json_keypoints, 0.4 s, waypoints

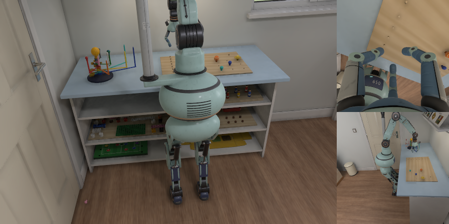R 401 6 960, 0 1 -100, -8 -100 -1, 47, tips 0 -31 147, 27 16 146, -27 16 147. Base. Camera -1275 254 1536, 84 -9 -54, -14 -99 -5
{"arm": {"points": [401.5, 4.8, 1079.8, 403.9, 39.8, 960.2, 398.8, -26.9, 959.3], "thumb": [0.0, -31.4, 147.0], "index": [27.5, 15.9, 146.4], "middle": [-27.0, 15.9, 146.6]}, "base": [0.0, 0.0, 0.000]}

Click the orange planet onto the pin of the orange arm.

{"arm": {"points": [427.7, -138.6, 1043.1, 429.6, -104.7, 923.2, 425.6, -171.6, 923.0], "thumb": [0.0, -31.2, 146.9], "index": [27.5, 16.0, 146.3], "middle": [-27.1, 16.0, 146.6]}}
